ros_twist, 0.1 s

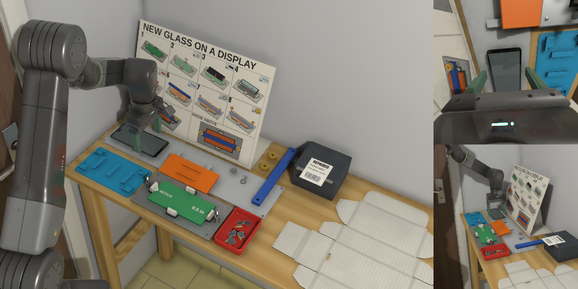R 588 -188 30, 0 0 -100, -85 53 0, 86. Camera -493 -339 1051, 72 -3 -69, -2 -100 2

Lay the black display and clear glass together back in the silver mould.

twist: {linear: {x: 0.001, y: 0.000, z: -0.036}, angular: {x: 0.00, y: 0.00, z: 0.00}}
gripper: {position: 0.086}
